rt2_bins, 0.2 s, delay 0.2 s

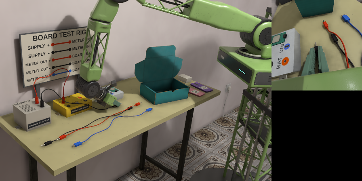R 688 -106 809, -67 -44 -60, -55 84 0, 10. Base. Camera 879 1272 1502, -18 -90 -40, -98 16 8

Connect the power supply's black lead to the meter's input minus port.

0 135 132 143 139 107 111 254 128 128 128
